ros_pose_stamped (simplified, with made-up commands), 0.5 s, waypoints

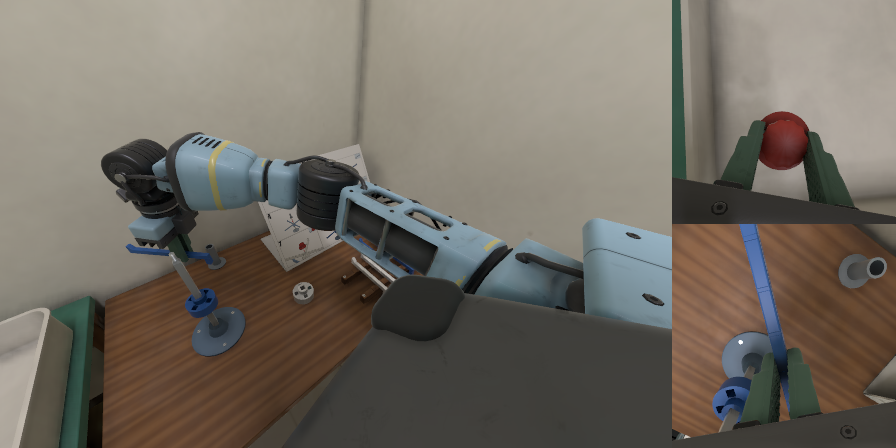R 664 -118 939, 7 4 -100, 56 -83 1, 9. L 554 417 935, 37 -18 -91, -45 -89 -1, 34. Base. Head -50 38. Camera 179 -66 1297, 51 -60 -61, -76 -65 0
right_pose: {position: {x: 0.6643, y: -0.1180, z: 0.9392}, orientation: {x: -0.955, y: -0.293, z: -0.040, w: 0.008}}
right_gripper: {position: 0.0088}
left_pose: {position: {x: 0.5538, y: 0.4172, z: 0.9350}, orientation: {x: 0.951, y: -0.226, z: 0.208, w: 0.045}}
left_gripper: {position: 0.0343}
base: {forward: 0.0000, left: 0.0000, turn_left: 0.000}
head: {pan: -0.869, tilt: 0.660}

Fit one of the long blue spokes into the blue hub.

right_pose: {position: {x: 0.6396, y: -0.0631, z: 0.9315}, orientation: {x: -0.955, y: -0.295, z: -0.040, w: 0.009}}
right_gripper: {position: 0.0001}
left_pose: {position: {x: 0.5537, y: 0.4172, z: 0.9352}, orientation: {x: 0.951, y: -0.226, z: 0.208, w: 0.045}}
left_gripper: {position: 0.0219}
base: {forward: 0.0001, left: 0.0000, turn_left: 0.000}
